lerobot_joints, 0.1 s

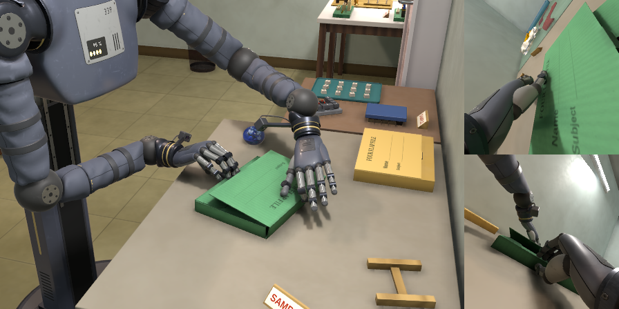R joints 5 2 -81 90 -89 -82 95, 377 99 783, 85 1 -53, 53 -5 85, 14, tips 15 37 122, 21 65 126, 4 68 126, -12 66 122, -27 58 109. L joints 36 37 -50 91 68 -44 -41, 575 114 771, 30 -9 -95, -35 92 -20, 6, tips 64 -95 79, 23 -79 105, 4 -154 102, -18 -145 97, -40 -123 85. Torso joints 654. Base. Camera 925 -851 1392, -44 78 -45, 87 50 0
{"right_j1.pos": 5.3, "right_j2.pos": 1.8, "right_j3.pos": -80.5, "right_j4.pos": 89.5, "right_j5.pos": -89.5, "right_j6.pos": -82.0, "right_j7.pos": 94.7, "right_grip.pos": 14, "right_thumb_x.pos": 15.0, "right_thumb_y.pos": 37.4, "right_thumb_z.pos": 122.0, "right_index_x.pos": 21.5, "right_index_y.pos": 64.9, "right_index_z.pos": 126.1, "right_middle_x.pos": 3.6, "right_middle_y.pos": 67.6, "right_middle_z.pos": 126.5, "right_ring_x.pos": -12.2, "right_ring_y.pos": 65.8, "right_ring_z.pos": 121.6, "right_little_x.pos": -27.5, "right_little_y.pos": 57.6, "right_little_z.pos": 109.3, "left_j1.pos": 36.3, "left_j2.pos": 37.3, "left_j3.pos": -49.6, "left_j4.pos": 91.4, "left_j5.pos": 67.6, "left_j6.pos": -43.9, "left_j7.pos": -41.4, "left_grip.pos": 6, "left_thumb_x.pos": 64.2, "left_thumb_y.pos": -95.1, "left_thumb_z.pos": 79.0, "left_index_x.pos": 22.6, "left_index_y.pos": -79.0, "left_index_z.pos": 104.9, "left_middle_x.pos": 4.4, "left_middle_y.pos": -153.7, "left_middle_z.pos": 102.0, "left_ring_x.pos": -17.5, "left_ring_y.pos": -144.9, "left_ring_z.pos": 97.4, "left_little_x.pos": -39.9, "left_little_y.pos": -122.7, "left_little_z.pos": 84.8, "t1.pos": 653.6, "forward.pos": 0.0, "left.pos": 0.0, "turn_left.pos": 0.0}

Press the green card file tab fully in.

{"right_j1.pos": 5.4, "right_j2.pos": 1.8, "right_j3.pos": -80.2, "right_j4.pos": 88.6, "right_j5.pos": -88.3, "right_j6.pos": -81.4, "right_j7.pos": 95.1, "right_grip.pos": 0, "right_thumb_x.pos": 15.3, "right_thumb_y.pos": 36.7, "right_thumb_z.pos": 122.8, "right_index_x.pos": 20.8, "right_index_y.pos": 57.0, "right_index_z.pos": 124.2, "right_middle_x.pos": 3.9, "right_middle_y.pos": 60.4, "right_middle_z.pos": 124.7, "right_ring_x.pos": -12.5, "right_ring_y.pos": 65.2, "right_ring_z.pos": 121.8, "right_little_x.pos": -27.5, "right_little_y.pos": 57.0, "right_little_z.pos": 109.3, "left_j1.pos": 35.6, "left_j2.pos": 37.6, "left_j3.pos": -49.9, "left_j4.pos": 92.9, "left_j5.pos": 63.2, "left_j6.pos": -42.4, "left_j7.pos": -40.3, "left_grip.pos": 7, "left_thumb_x.pos": 64.1, "left_thumb_y.pos": -94.8, "left_thumb_z.pos": 79.7, "left_index_x.pos": 22.8, "left_index_y.pos": -79.3, "left_index_z.pos": 104.7, "left_middle_x.pos": 4.4, "left_middle_y.pos": -153.2, "left_middle_z.pos": 102.4, "left_ring_x.pos": -18.3, "left_ring_y.pos": -144.3, "left_ring_z.pos": 97.7, "left_little_x.pos": -39.8, "left_little_y.pos": -122.6, "left_little_z.pos": 84.9, "t1.pos": 652.9, "forward.pos": 0.1, "left.pos": 0.0, "turn_left.pos": 0.0}
